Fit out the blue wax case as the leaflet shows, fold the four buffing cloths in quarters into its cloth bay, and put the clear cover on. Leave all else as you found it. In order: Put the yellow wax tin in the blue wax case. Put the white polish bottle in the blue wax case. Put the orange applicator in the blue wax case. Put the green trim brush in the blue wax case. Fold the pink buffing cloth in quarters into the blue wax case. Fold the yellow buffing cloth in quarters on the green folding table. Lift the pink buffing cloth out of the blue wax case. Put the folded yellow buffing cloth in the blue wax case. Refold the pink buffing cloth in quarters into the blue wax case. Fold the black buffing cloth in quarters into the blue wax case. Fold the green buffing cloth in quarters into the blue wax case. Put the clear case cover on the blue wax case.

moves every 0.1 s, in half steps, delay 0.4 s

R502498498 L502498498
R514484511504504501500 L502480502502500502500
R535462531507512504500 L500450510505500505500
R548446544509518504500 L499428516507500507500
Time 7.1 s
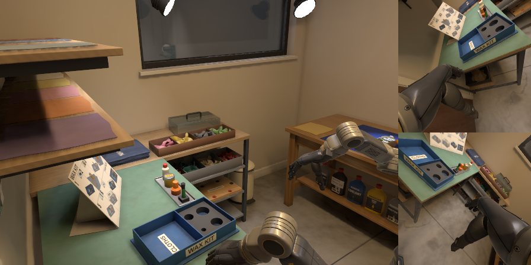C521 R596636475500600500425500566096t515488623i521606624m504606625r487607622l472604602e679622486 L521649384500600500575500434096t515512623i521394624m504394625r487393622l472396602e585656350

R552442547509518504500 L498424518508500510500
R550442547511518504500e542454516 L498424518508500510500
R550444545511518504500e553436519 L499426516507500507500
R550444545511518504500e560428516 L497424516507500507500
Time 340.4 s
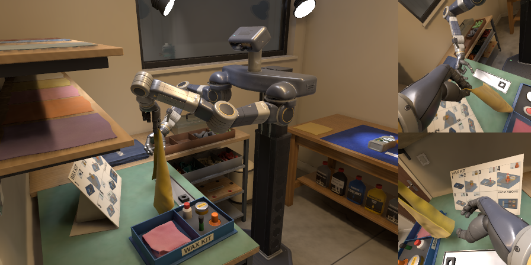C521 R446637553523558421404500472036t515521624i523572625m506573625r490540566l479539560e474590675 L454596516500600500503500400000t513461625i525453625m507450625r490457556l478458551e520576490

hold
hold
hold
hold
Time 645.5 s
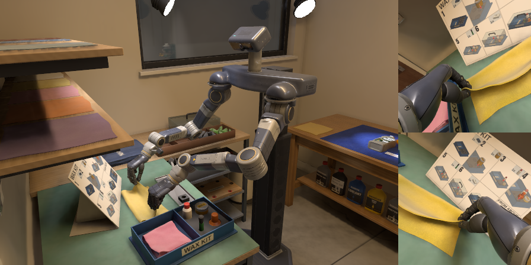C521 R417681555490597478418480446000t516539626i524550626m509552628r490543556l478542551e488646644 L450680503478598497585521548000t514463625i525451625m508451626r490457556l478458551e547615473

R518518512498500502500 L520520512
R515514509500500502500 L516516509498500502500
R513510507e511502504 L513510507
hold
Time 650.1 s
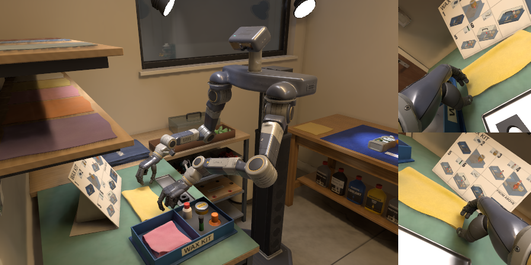C521 R427683562487596476419476447033t515523624i524571626m506571625r490540566l478539559e506652648 L462683508475597495584525548033t515477624i524429626m506429625r490460566l479461559e555622473

L502498500
hold
hold
hold
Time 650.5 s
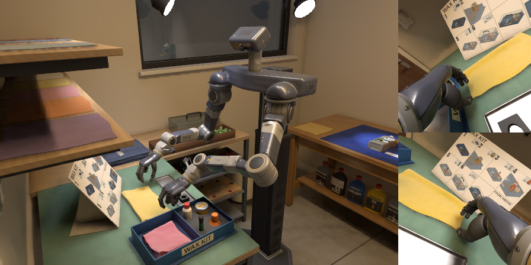C521 R428681563487596476419476447033t515523624i524571626m506571625r490540566l478539559e505651649 L462681508475597494584525548033t515477624i524429626m506429625r490460566l479461559e555620472

hold
Le516528511
Le534556523
Le540568532
L502498500e537566540
Le536562546
Le533558549
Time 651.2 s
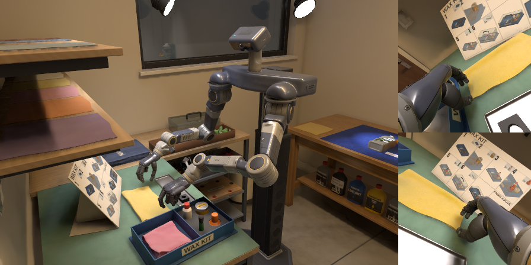C521 R428681563487596476419476447033t515523624i524571626m506571625r490540566l478539559e505651649 L462681509475597495584525548033t515477624i524429626m506429625r490460566l479461559e558626474

Le530556555
Le525552558
Le521546559
Le519540561
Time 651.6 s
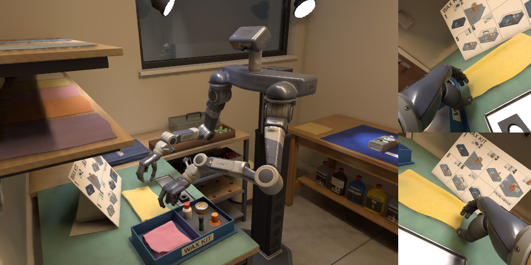C521 R428681563487596476419476447033t515523624i524571626m506571625r490540566l478539559e505651649 L462681509475597495584524548033t515477624i524429626m506429625r490460566l479461559e566640483

Le516536562
Le512530562
Le509524557
Le506520552
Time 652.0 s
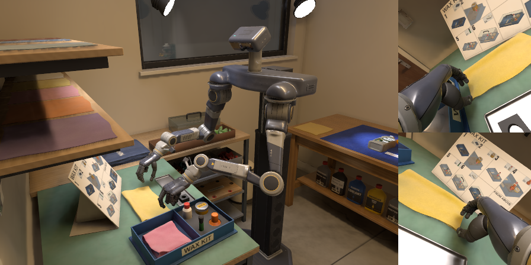C521 R428681563487596476419476447033t515523624i524571626m506571625r490540566l478539559e505651649 L462681509475597495584524548033t515477624i524429626m506429625r490460566l479461559e571650496

Le503516547
Le502512543
Le500510539
R502496500t500498500i500502500m500502500 L502492498500502500500t500502500i500498499m500498500
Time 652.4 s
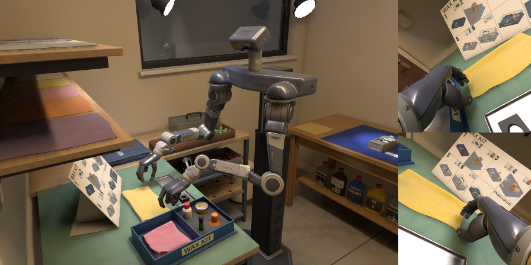C521 R428681563487596476419476447033t515523624i524571626m506571625r490540566l478539559e505651649 L462681509475597495584524548033t515477624i524429626m506429625r490460566l479461559e573656509

R500488502 L503478496500508500500e495500505
R499480504 L502462492498514500500i500499500
R501476506 L501450494498518498500
R500472508 L502444490498522498500
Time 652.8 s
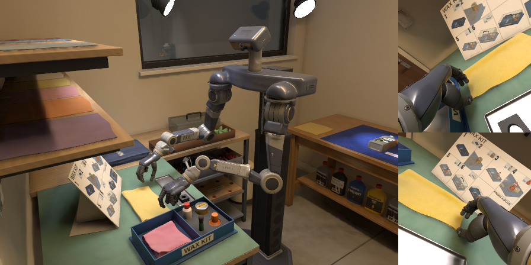C521 R428681563487596476419476447033t515523624i524571626m506571625r490540566l478539559e505651649 L462681509475597495585524547033t515477624i524429626m506429625r490460566l479461559e574658516

R498468510 L503446486499524496500
R498466510 L504456480497526495500
R498464510 L505468474497528495500
R498466508e481486515 L508480469499528496500
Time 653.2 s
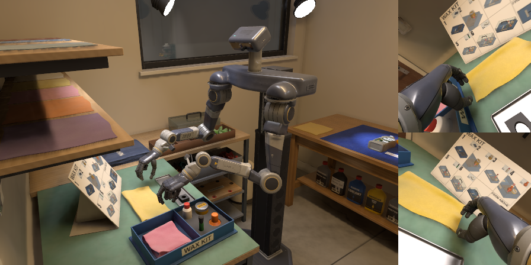C521 R427676565487596476419476447036t515521624i524573626m506572626r490540566l478539559e504650650 L462671507476597497591524535036t515479624i524428625m506427625r490460566l479461559e571657513

R498466508498500500500 L509488465499528496500
R498466508496500497500 L509490465498528498500
R499468506495502495500 L509490465496528497500
R499472506491502492500 L509490465497528495500
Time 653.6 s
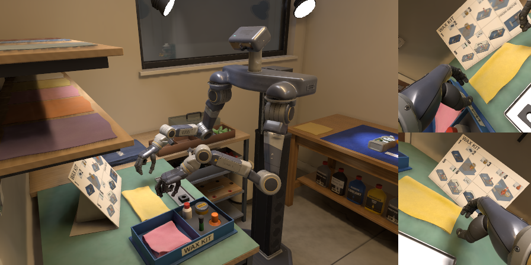C521 R426669566487596476419476447036t515521624i524573626m506572626r490540566l478539559e500648653 L463664503479598499596521518036t515479624i524428625m506427625r490460566l479461559e569654506

R501476506490502490500 L509492465499528496500
R501478504490502488500 L511492467499528496500
R502478502490502488500 L511490465497526495500
R502480502488504487500 L509490465497526495500
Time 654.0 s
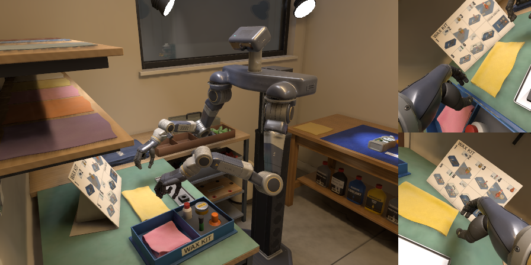C521 R426662568491596472418477448036t515521624i524573626m506572626r490540566l478539559e498646654 L465661494482598502598518494036t515479624i524428625m506427625r490460566l479461559e568650498

R502482502488504487500 L509490465499528496500
R502482502488502487500 L509490467499528496500
R502480502488502487500 L509490465497528495500e485464460
R502480502488504487500 L509492465497530495500
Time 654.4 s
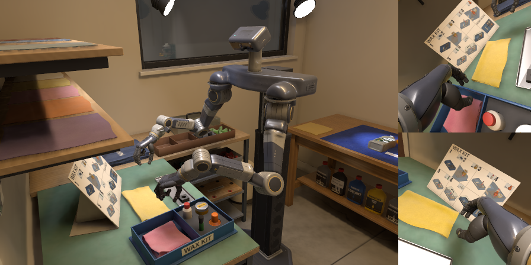C521 R426658568498594466415480451036t515521624i524573626m506572626r490540566l478539559e496644655 L466660488486599503596515476036t515479624i524428625m506427625r490460566l479461559e566646491

R501480504490504488500 L511494465496528497500
R501482504490502488500 L516502469498528498500
R502480502488502489500 L525512468499528496500
R502480502488502489500e493492505 L529518469497528495500
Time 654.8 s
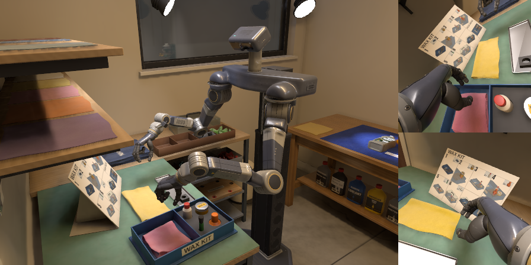C521 R426654568506590457412484455036t515521624i524573626m506572626r490540566l478539559e495643656 L468658480490599504589511456036t515479624i524428625m506427625r490460566l479461559e563638483

R502482502488504487500e491492506 L531522469497528495500
R501482504488504487500e491494502 L532526470497528495500
R502482502488502487500 L532528470497526495500
R502480502488502487500 L528534473499522496500
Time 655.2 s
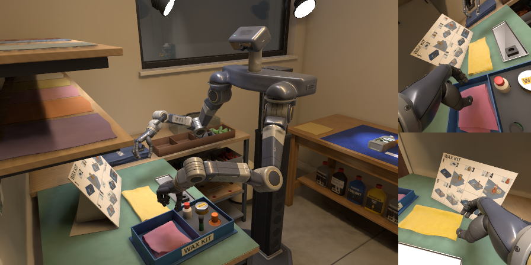C521 R426650568513585450410488458036t515521624i524573626m506572626r490540566l478539559e494642656 L472660473493600504578508437036t515479624i524428625m506427625r490460566l479461559e561633479

R502482502490502488500 L520544482498516498500
R501482504490504488500 L512552490498510500500
R502486502492502490500 L505558497
R502488502491502492500 L502552500
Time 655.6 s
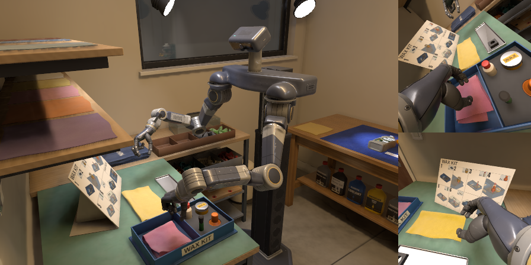C521 R426645569520578441408494461036t515521624i524573626m506572626r490540566l478539559e493642657 L479667465498600503562504422036t515479624i524428625m506427625r490460566l479461559e560630476

R502488502493502493500 L502538500
L504522501
R502496500498500500500 L502508502
hold
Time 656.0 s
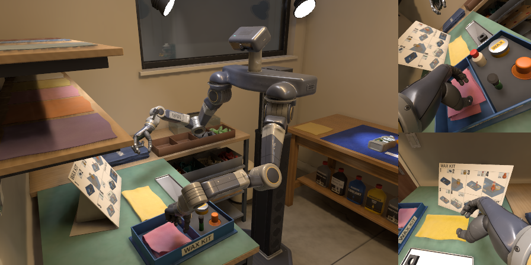C521 R426642569525573436407499463036t515521624i524573626m506572626r490540566l478539559e492641657 L480679464498600503559503419036t515479624i524428625m506427625r490460566l479461559e559632478

hold
hold
hold
L502502500
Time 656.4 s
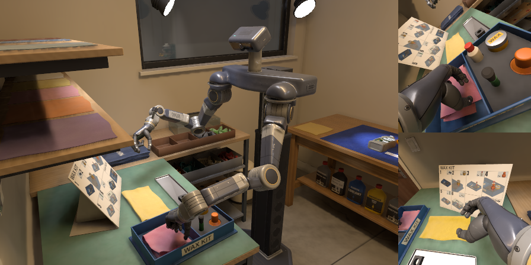C521 R426641569526571434407500463036t515521624i524573626m506572626r490540566l478539559e492642657 L480682464498600503559503419036t515479624i524428625m506427625r490460566l479461559e559632479

L502506500
L502510500
L502514502
L500516502
L500516500
L502512500
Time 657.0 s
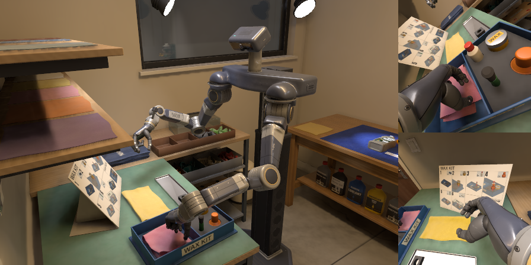C521 R426641569526571434407500463036t515521624i524573626m506572626r490540566l478539559e492642657 L480683464498600503559503419036t515479624i524428625m506427625r490460566l479461559e558633479

L502506500
L502504500
Li500499500
Lt500500501
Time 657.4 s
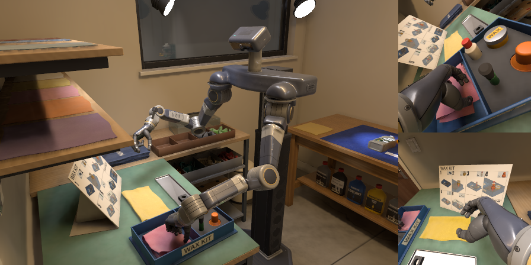C521 R426641569526571434407500463036t515521624i524573626m506572626r490540566l478539559e492642657 L480687464498600503559503419036t515479624i524428625m506428625r490460566l479461559e558633479

hold
Lt500496500i500504500m500503500
Lt500494500i500505500m500504501
hold
Lt500494500i500505500m500505500
Lt500493499i500505500m500506499
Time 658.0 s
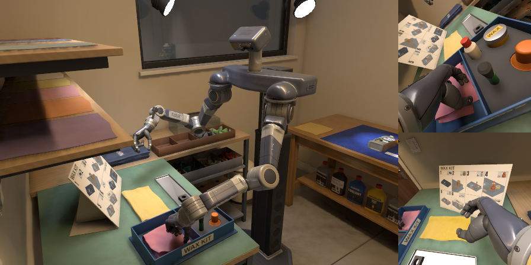C521 R426641569526571434407500463036t515521624i524573626m506572626r490540566l478539559e492642656 L480687464498600503559503419035t515479625i524428625m506428625r490460566l479461559e557633479

Lt500493499i500505500m500507499
Lt500493500i500505500
Lt500494500i500505500m500506500
Lt500494500i500506500m500501500
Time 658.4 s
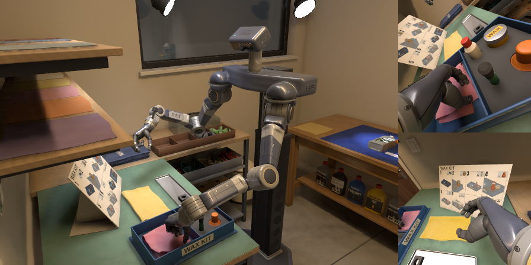C521 R426641569526571434407500463036t515521624i524573626m506572626r490540566l478539559e492641657 L480687464498600502559503419029t515476625i524434625m507430626r490460566l479461559e557633480

Lt500497499i500506500
Li500507500
Li500507500
Li500508499
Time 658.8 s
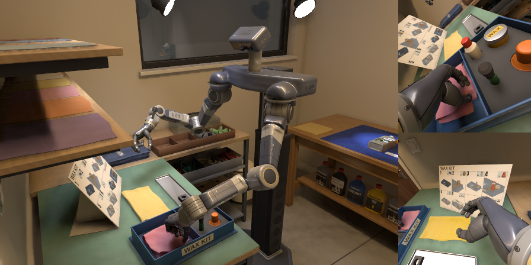C521 R426641569526571434407500463036t515521624i524573626m506572626r490540566l478539559e492641657 L480686464498600502559503419021t515472626i524440626m507433626r490460566l479461559e557633480

Li499508498
Lt500489498m499505499r500500499
Lt501482495i497508497m499508497r500500497l500500498
Lt502476492i497509496m499511496l501500497
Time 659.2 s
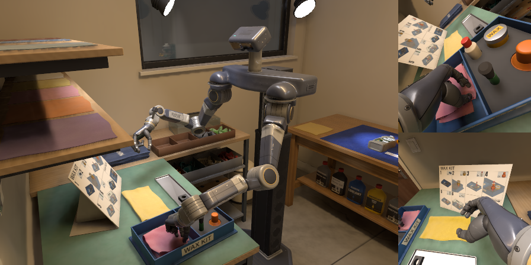C521 R426641569526571434407500463036t515521624i524573626m506572626r490540566l478539559e492642657 L480686464498600502559503419018t515472625i524446627m507433626r490460566l479461559e557633479

Li497509496r500500497
Lm500506498r500500497l501499497
hold
Lt502482494i497510496r500500497l500500498
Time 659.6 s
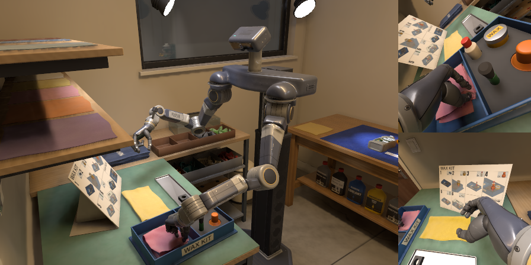C521 R426641569526571434407500463036t515521624i524573626m506572626r490540566l478539559e492642657 L480687464498600502559503419005t515465624i523452625m506439623r490460564l479461558e557633479

Lm500503500r500499497l500500498
L502494500l500500498
L502484500t502481493i496511495m500504499r500499498l500499498
L502474500t502480493r500499498
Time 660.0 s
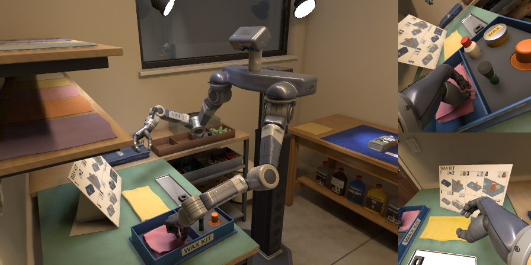C521 R426641569526571434407500463036t515521624i524573626m506572626r490540566l478539559e492641657 L480687464498600502559503419002t515464623i524451625m506443622r490460560l479460555e558633479

L500464500l500499499e500486488
L498462500500496500500i498513495l500499499
L496466501500492500500r499499499
L494466501502490500500t502481493m499504499l500499499
